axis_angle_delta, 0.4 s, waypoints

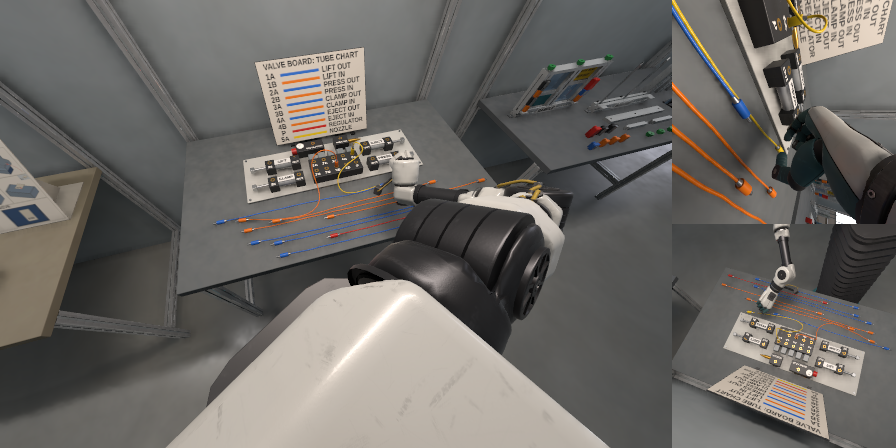R 270 -655 48, -25 -57 -79, 92 -40 0, 9, tips 17 29 107, 18 64 107, 7 43 75, -10 40 66, -22 39 59. Base. Head -45 60. Camera 38 -53 695, 35 -35 -87, -71 -71 0

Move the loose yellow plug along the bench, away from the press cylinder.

position: 0.0 0.0 0.0; rotation: -0.84 0.37 0.39 0.1; thumb: 0.0 0.0 0.0; index: 0.0 0.0 0.0; middle: 0.0 0.0 0.0; ring: 0.0 0.0 0.0; little: 0.0 0.0 0.0
base: -3.0 -5.0 -0.1
